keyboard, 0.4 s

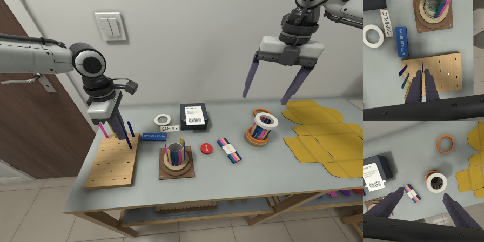R 272 274 381, 0 100 0, 93 0 -36, 108. L -208 387 312, 0 100 0, 8 0 -100, 8. Base. Camera 1321, 0 72 70, 100 0 0

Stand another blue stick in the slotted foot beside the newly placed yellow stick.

L> r20 x8
